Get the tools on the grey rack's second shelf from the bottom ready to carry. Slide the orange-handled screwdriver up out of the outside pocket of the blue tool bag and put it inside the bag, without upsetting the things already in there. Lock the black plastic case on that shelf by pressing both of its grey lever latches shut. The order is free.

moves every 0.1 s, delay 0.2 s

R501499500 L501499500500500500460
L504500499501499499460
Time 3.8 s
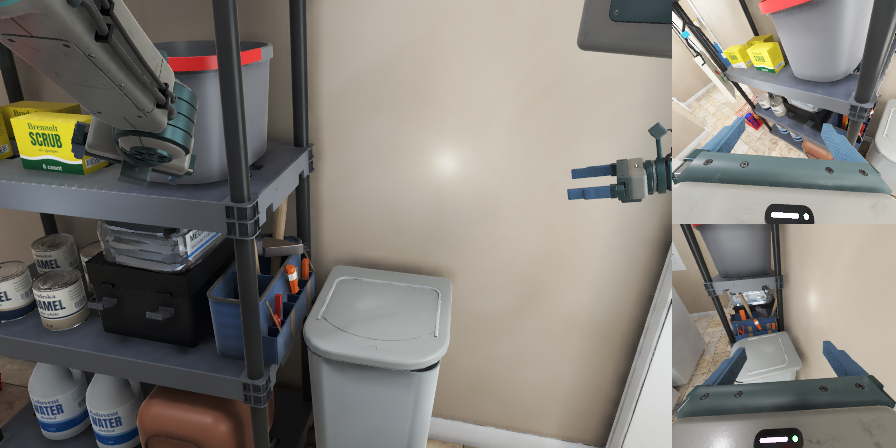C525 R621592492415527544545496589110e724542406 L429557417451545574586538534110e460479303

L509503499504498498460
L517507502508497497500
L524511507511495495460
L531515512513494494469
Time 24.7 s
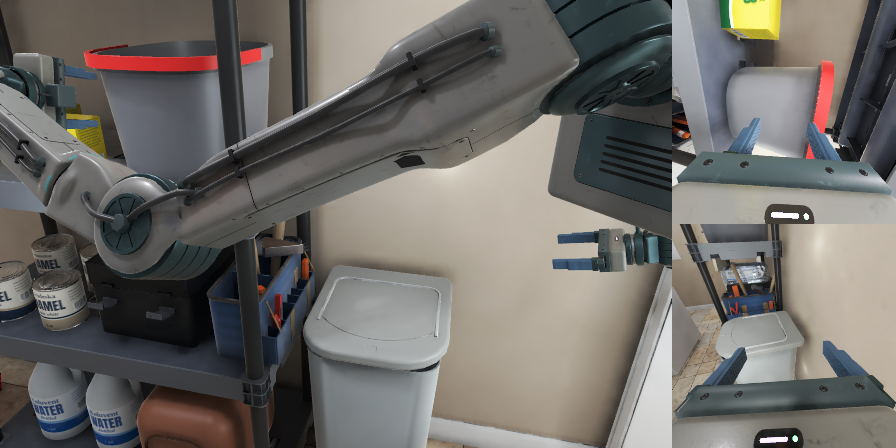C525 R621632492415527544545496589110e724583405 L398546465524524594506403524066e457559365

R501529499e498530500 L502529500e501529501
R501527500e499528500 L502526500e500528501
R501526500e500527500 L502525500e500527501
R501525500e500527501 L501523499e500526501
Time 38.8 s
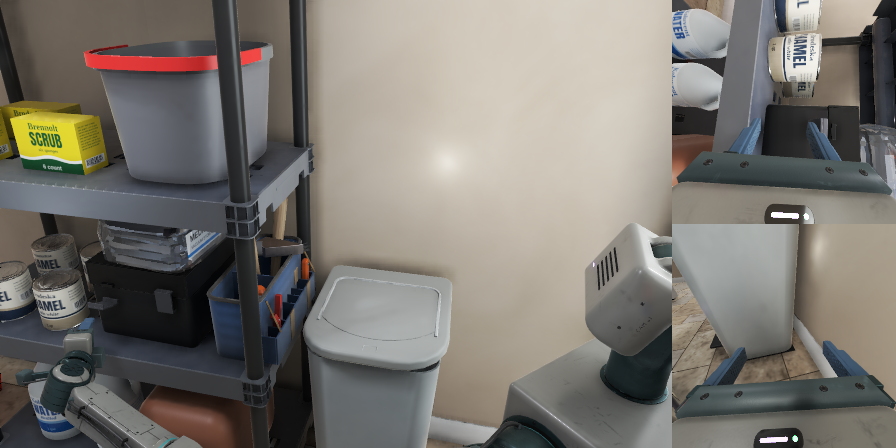C525 R621766492415527544545496589110e724716406 L364678480474519595506403521066e457681386

L506472515511500497500
L506471517512500497500
L507473520511500497500
L507476520510500498500
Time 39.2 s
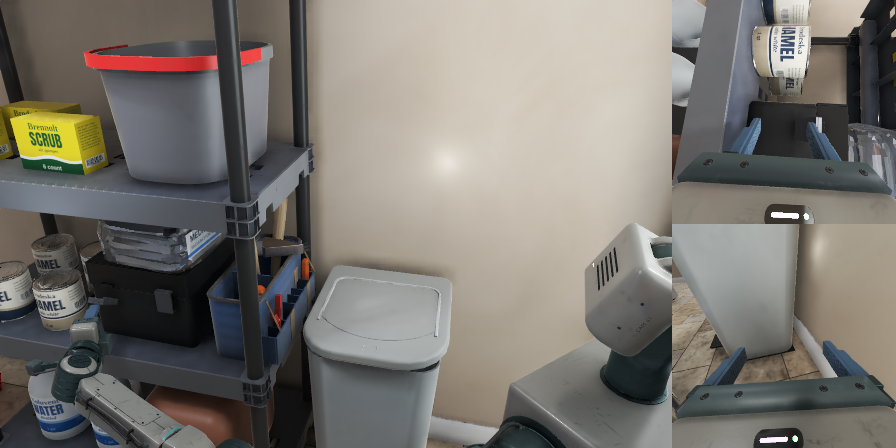C525 R621766492415527544545496589110e724716406 L365673486474511596503401512065e458680390

L505477516508500498500
L504477512507500498500
L504480512
L505488513
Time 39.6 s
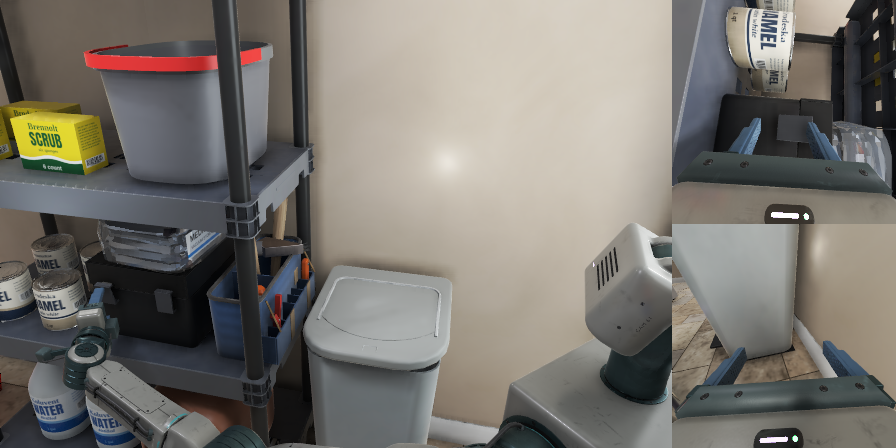C525 R621766492415527544545496589110e724716406 L367665494475500597500400500066e459678395

L504494511501500500500
hold
hold
hold
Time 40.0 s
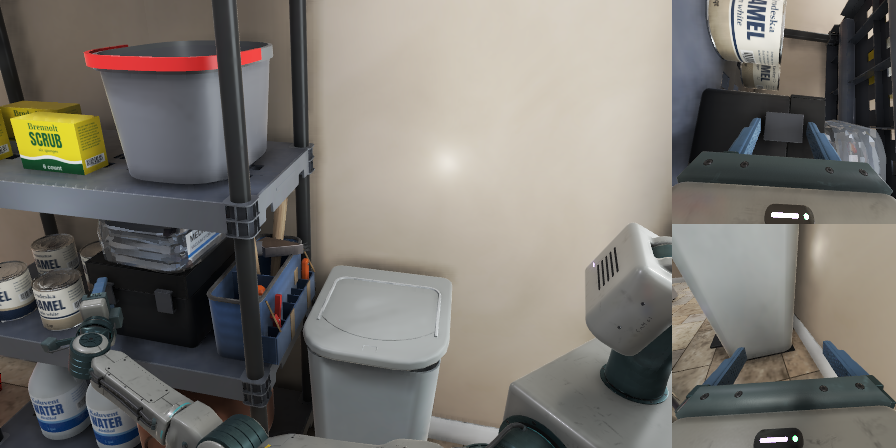C525 R621766492415527544545496589110e724716406 L368661497475497597499400497066e459675398

L501498500500500500460
L501498499500500500460
L501498499500500500460
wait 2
L501498500500500500490
L501498500499500501490
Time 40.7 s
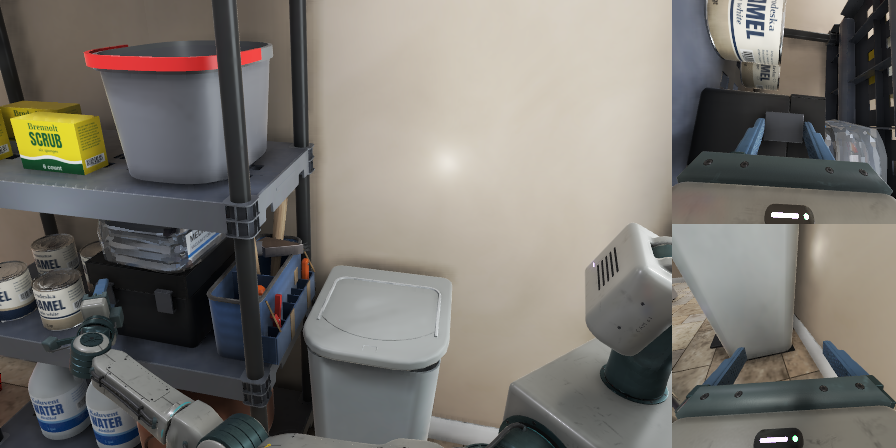C525 R621766492415527544545496589110e724716406 L368661498475497597499400497054e459675398

L501499500495500502490
L501500501491500503500
L501500501488500504500
L501500501486500504500
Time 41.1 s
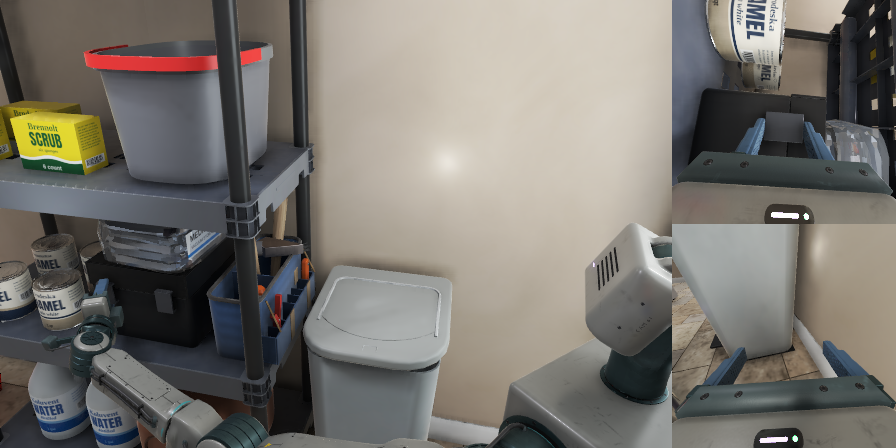C525 R621766492415527544545496589110e724716406 L368661498475498597499400498054e459674399

L501500500489500503500
hold
hold
hold
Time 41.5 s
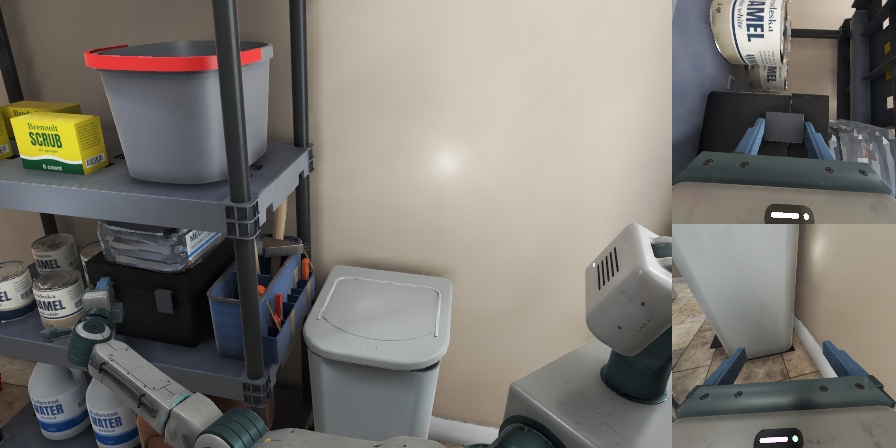C525 R621766492415527544545496589110e724716406 L369661498474508596502400509055e459672399

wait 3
L500499499498500501512
L500498498500500500540
L500497489500500500540
L501496477500500500540
L506493464497500499540
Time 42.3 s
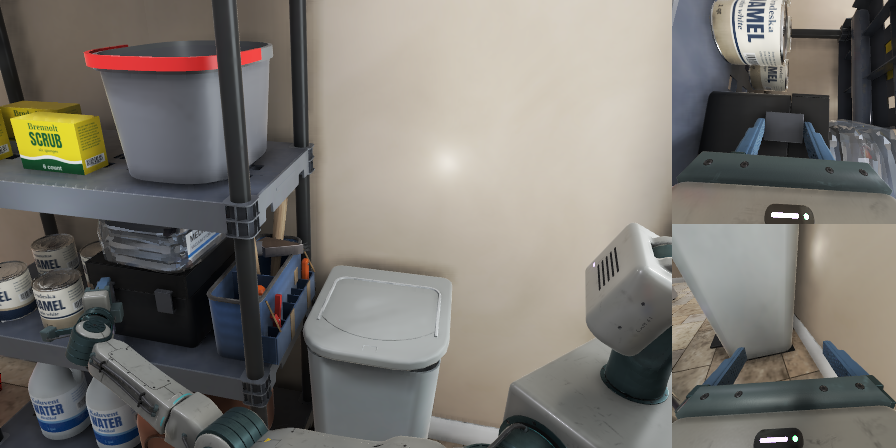C525 R621766492415527544545496589110e724716406 L369661498474509596502401510055e459672399

L512489458494500499539
L516487457491500498500
L517486457489500498500
L515486459489500497500
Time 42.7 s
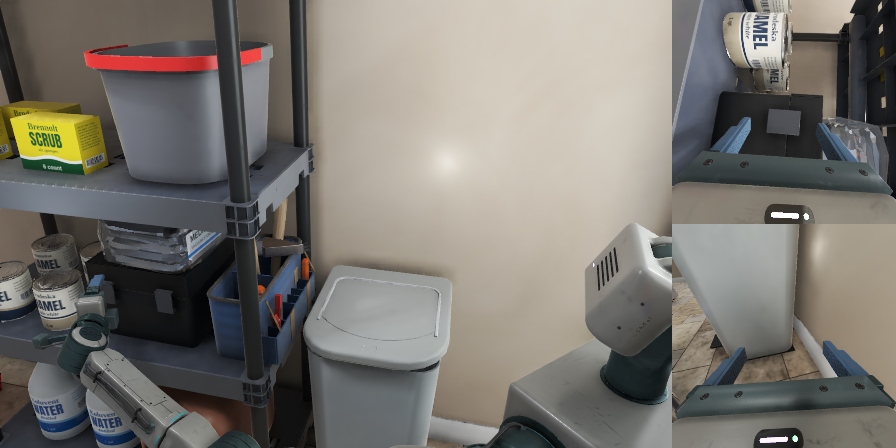C525 R621766492415527544545496589110e724716406 L370660489474512596501401512095e458679391

L513487464490500497500
L510489470492500498500
L507491476494500499500
L504494484496500499500
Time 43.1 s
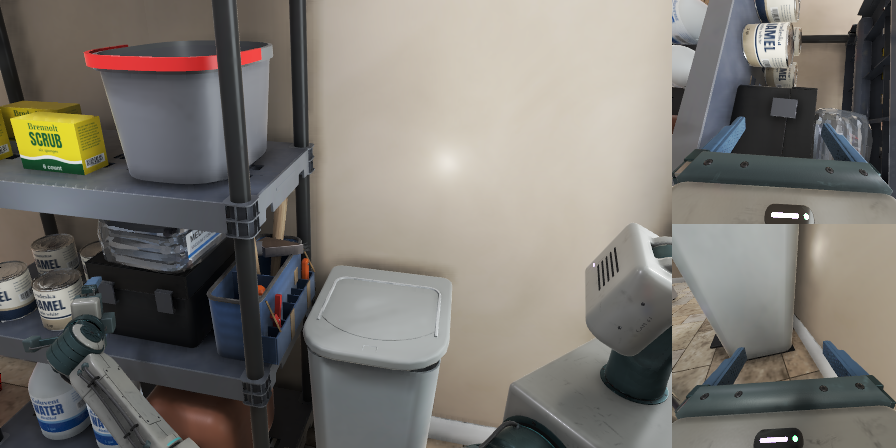C525 R621766492415527544545496589110e724716406 L375656476474524594499403524110e455684379

L502496491
hold
hold
L501498500
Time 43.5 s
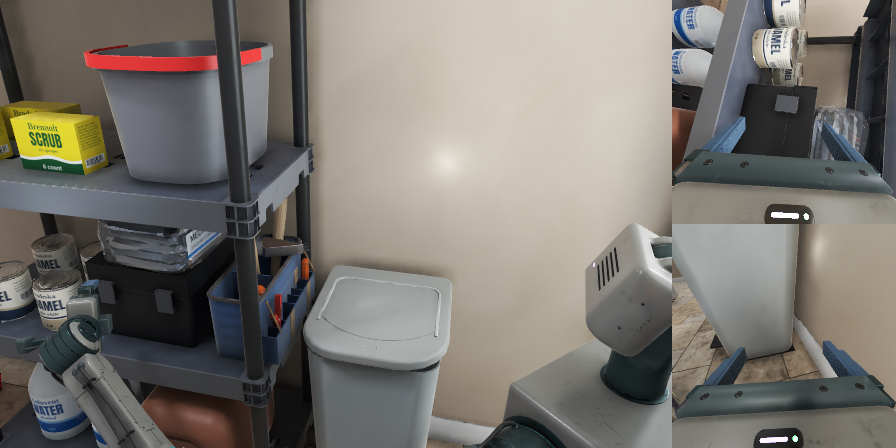C525 R621766492415527544545496589110e724716406 L376654470474529592497405530110e454683374

hold
hold
hold
hold
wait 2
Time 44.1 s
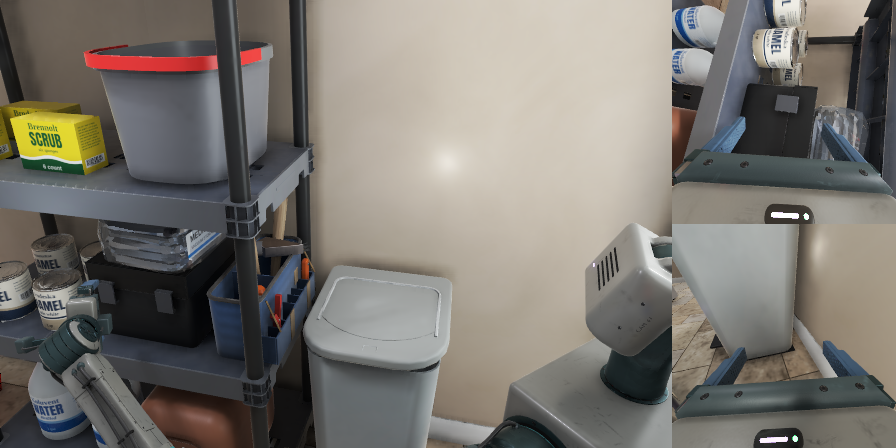C525 R621766492415527544545496589110e724716406 L376654469474530592497405530110e454683374

hold
hold
hold
hold
